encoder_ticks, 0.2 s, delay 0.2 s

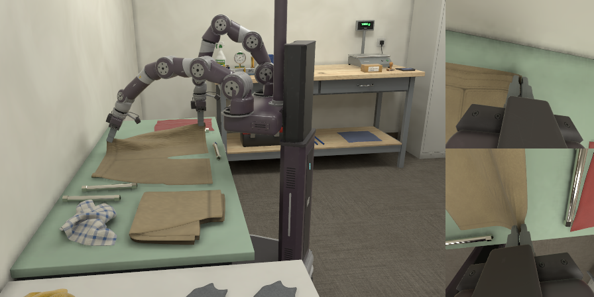R joints -19 23 25 114 -1 17 -12, 367 -84 242, 1 0 -100, 53 -85 1, 7. L joints -1 66 11 51 -18 29 42, 698 213 215, 41 14 -90, 45 -89 7, 7. Torso joints 717. Base. Camera -496 1635 759, 38 -87 -32, -92 -39 -2
1830,2314,2336,3344,2038,2239,1913,7,2039,2799,2174,2624,1845,2374,2528,7,717,0,0,2048

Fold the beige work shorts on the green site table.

1790,2252,2307,3371,2037,2301,1933,8,2055,2745,2188,2668,1861,2360,2522,7,717,0,0,2048
